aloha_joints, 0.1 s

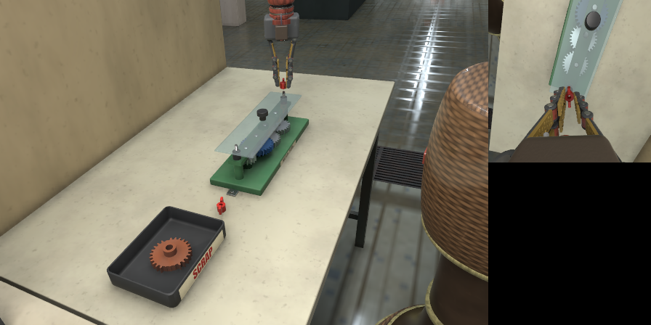R joints 9 29 29 84 -1 36 -129, 636 -100 152, 1 -1 -100, 87 50 0, 17. Torso joints 351. Base. Camera 82 808 571, 52 -65 -55, -81 -58 -8
[0.164, 0.513, 0.511, 1.470, -0.009, 0.633, -2.249, 0.13, 0.351, 0.000, 0.000, 0.000]

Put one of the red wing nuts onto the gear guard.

[0.165, 0.517, 0.516, 1.471, -0.006, 0.622, -2.252, 0.08, 0.351, 0.000, 0.000, 0.000]
